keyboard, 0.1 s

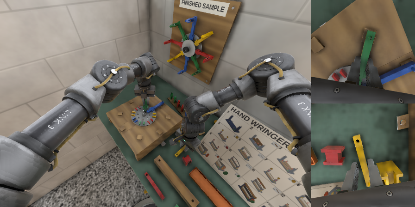R 148 636 282, 0 100 0, -64 0 77, 21. L -59 562 530, 0 100 0, 100 0 -9, 13. Base. Head 0 47. Camera 667, 0 73 68, 100 0 0

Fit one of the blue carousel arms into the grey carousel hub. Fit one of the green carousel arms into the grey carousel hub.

R> f3 L> x13
